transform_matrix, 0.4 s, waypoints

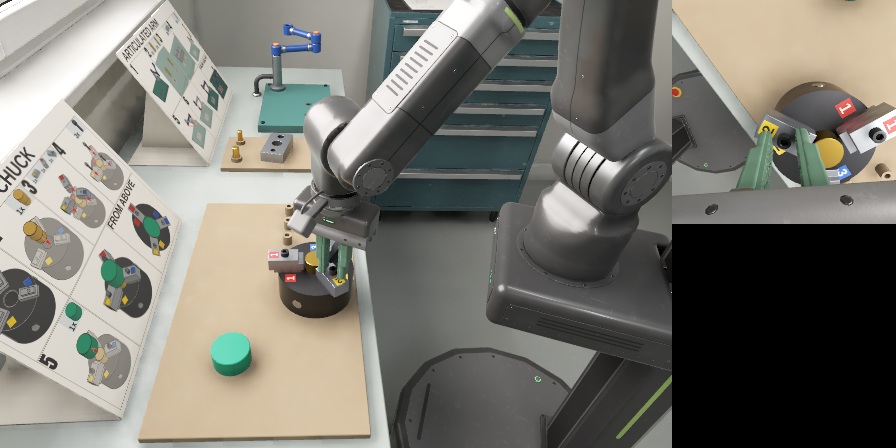R 416 204 112, 0 0 -100, 99 -11 0, 21. Base. Camera 275 678 602, 22 -74 -64, -95 -31 4
matrix: 0.109 0.994 0.003 0.416 0.994 -0.109 -0.001 0.204 -0.001 0.003 -1.000 0.112; gripper: 0.021
base: 0.000 0.000 0.000

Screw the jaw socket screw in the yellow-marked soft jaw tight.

matrix: -0.696 0.718 0.003 0.416 0.718 0.696 0.001 0.204 -0.002 0.003 -1.000 0.112
